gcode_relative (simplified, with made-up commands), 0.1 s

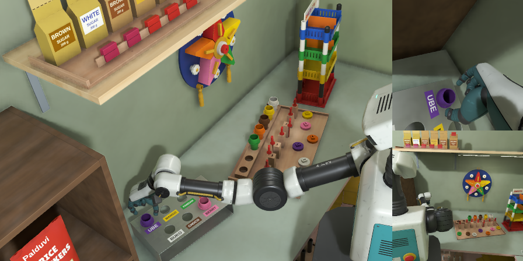R 719 -34 116, 0 0 -100, 98 22 0, 36, tips 15 12 125, 15 80 126, 7 44 67, -10 42 59, -22 40 54. Base. Camera 119 746 1250, 33 -69 -65, -93 -35 -10

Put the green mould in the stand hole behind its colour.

G91 G1 X-9.0 Y-16.7 Z3.5 A0.0 B0.2 C-1.1 S35.6
M100 (middle) 0.0 -0.6 2.1
M100 (ring) 0.1 -0.5 2.0
M100 (little) 0.7 -0.8 3.0
